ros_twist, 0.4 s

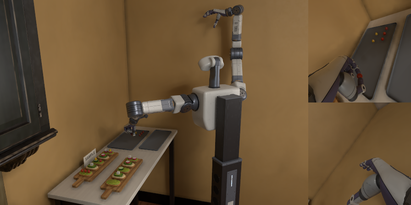R 376 -178 955, 58 37 -72, 63 36 69, 96, tips 15 -12 123, 21 106 124, 4 106 125, -13 107 122, -28 104 102. L 463 465 99, 1 0 -100, -99 -17 -1, 4, tips 18 -33 106, 18 -59 108, 7 -45 65, -10 -42 58, -21 -41 52. Base. Camera -1402 1080 871, 89 -39 -25, -41 -91 -2

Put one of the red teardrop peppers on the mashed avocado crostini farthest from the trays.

right_twist: {linear: {x: 0.000, y: 0.000, z: 0.000}, angular: {x: 0.00, y: 0.00, z: 0.00}}
right_gripper: {position: 0.096}
right_thumb: {thumb_x: 0.000, thumb_y: 0.000, thumb_z: 0.000}
right_index: {index_x: 0.000, index_y: 0.000, index_z: 0.000}
right_middle: {middle_x: 0.000, middle_y: 0.000, middle_z: 0.000}
right_ring: {ring_x: 0.000, ring_y: 0.000, ring_z: 0.000}
right_little: {little_x: 0.000, little_y: 0.000, little_z: 0.000}
left_twist: {linear: {x: -0.236, y: 0.156, z: 0.000}, angular: {x: 0.01, y: 0.00, z: 0.14}}
left_gripper: {position: 0.000}
left_thumb: {thumb_x: 0.000, thumb_y: 0.000, thumb_z: 0.000}
left_index: {index_x: 0.000, index_y: 0.000, index_z: 0.000}
left_middle: {middle_x: 0.000, middle_y: 0.000, middle_z: 0.000}
left_ring: {ring_x: 0.000, ring_y: 0.000, ring_z: 0.000}
left_little: {little_x: 0.000, little_y: 0.000, little_z: 0.000}
cmd_vel: {linear: {x: 0.000, y: 0.000}, angular: {z: 0.000}}
